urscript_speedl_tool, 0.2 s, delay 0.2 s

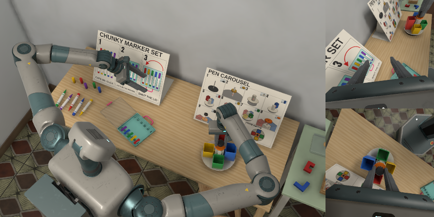R 207 1623 851, -1 100 -1, -100 -1 3, 31. L -153 1561 1162, 64 76 4, 7 0 -100, 80. Base. Camera 1775, -3 84 54, 100 4 0

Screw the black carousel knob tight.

speedl(in_tool([0.000, 0.000, 0.000, -0.01, 0.00, 1.55]), a=5) # right
rq_move(255) # right
speedl(in_tool([0.000, 0.000, 0.000, 0.00, 0.00, 0.00]), a=5) # left
rq_move(96) # left
set_base([0.000, 0.000, 0.00])
